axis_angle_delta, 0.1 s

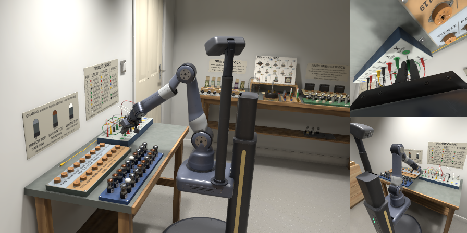R 545 -58 94, 58 -33 -75, 50 87 0, 10. Base. Camera -168 1675 767, 21 -93 -29, -97 -23 3

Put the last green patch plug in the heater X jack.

position: 0.2 -0.2 -0.7; rotation: -0.44 -0.90 -0.06 1.1; gripper: 0.0
